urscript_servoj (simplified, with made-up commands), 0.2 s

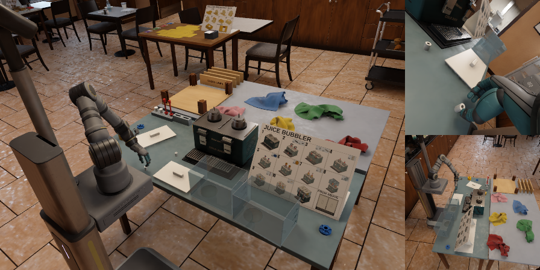R joints -72 46 -29 118 -7 48 140, 320 132 48, 0 0 -100, 1 -100 0, 24, tips 13 21 104, 18 57 105, 4 58 105. Torso joints 574. Base. Camera -411 -896 1005, 63 54 -55, 61 -79 -7
servoj([-1.2484, 0.7980, -0.5116, 2.0529, -0.1144, 0.8439, 2.4469])
rq_move(179)
set_thumb([0.013, 0.021, 0.104])
set_index([0.018, 0.057, 0.105])
set_middle([0.004, 0.058, 0.105])
set_torso([0.574])
set_base([0.000, 0.000, 0.0000])

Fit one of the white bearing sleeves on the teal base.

servoj([-1.2392, 0.8305, -0.4999, 2.0387, -0.1051, 0.8267, 2.4497])
